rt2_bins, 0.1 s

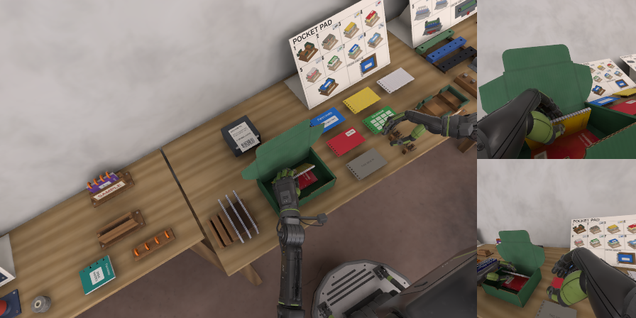R 446 -223 202, 18 74 -65, 97 0 26, 25, tips 15 27 125, 21 67 125, 4 67 125, -12 68 122, -28 69 109. L 543 62 74, 53 -58 -62, -74 4 -67, 10, tips 16 -33 124, 21 -59 125, 4 -58 125, -12 -59 121, -26 -57 109. Base. Camera 187 324 1070, 46 -12 -88, -49 -86 -15

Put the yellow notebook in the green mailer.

0 128 128 128 128 128 128 188 128 128 128 128 128 128 128 128 128 128 128 128 128 128 128 128 128 128 128 128 128 212 128 128 128 128 128 128 128 128 128 128 128 128 128 127 128 128 128 128
